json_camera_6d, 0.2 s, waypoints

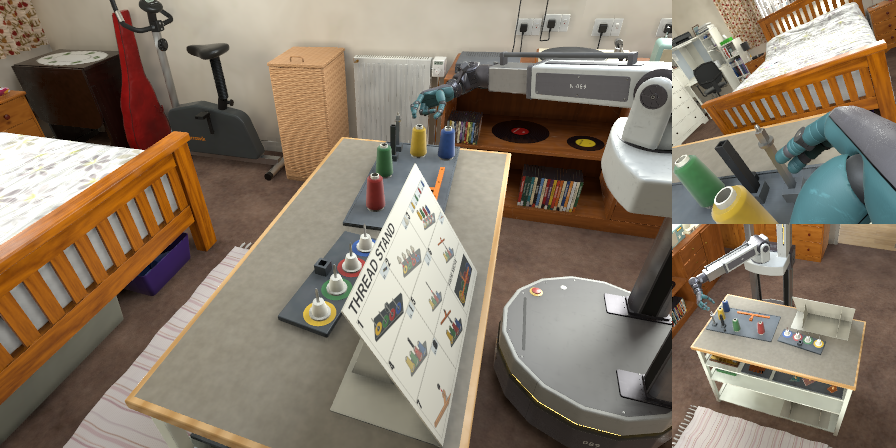R 296 -363 1444, -33 87 -38, -91 -19 36, 57, tips 15 11 122, 24 84 123, 7 84 123, -8 31 78, -18 32 70. Base. Camera 703, -8 -80 -59
{"arm": {"position": [0.296, -0.363, 1.444], "rotation": [-0.243, -0.462, -0.853, -0.914, -0.185, 0.361], "gripper": 0.057, "thumb": [0.015, 0.011, 0.122], "index": [0.024, 0.084, 0.123], "middle": [0.007, 0.084, 0.123], "ring": [-0.008, 0.031, 0.078], "little": [-0.018, 0.032, 0.070]}, "base": [0.000, 0.000, 0.000]}

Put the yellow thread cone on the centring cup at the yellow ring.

{"arm": {"position": [0.297, -0.363, 1.444], "rotation": [-0.243, -0.462, -0.853, -0.914, -0.186, 0.361], "gripper": 0.058, "thumb": [0.015, 0.011, 0.122], "index": [0.023, 0.084, 0.123], "middle": [0.007, 0.084, 0.123], "ring": [-0.008, 0.031, 0.078], "little": [-0.018, 0.032, 0.071]}, "base": [0.000, 0.000, 0.000]}
